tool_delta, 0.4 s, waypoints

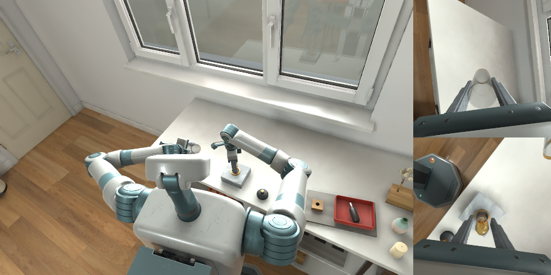R -45 1160 845, 0 100 0, 2 0 100, 50. L -281 1126 967, 20 74 64, 37 -66 65, 58. Camera 1260, -12 73 68, 99 17 0

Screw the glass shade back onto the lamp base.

R495494440500502500500 L498502497501500500492
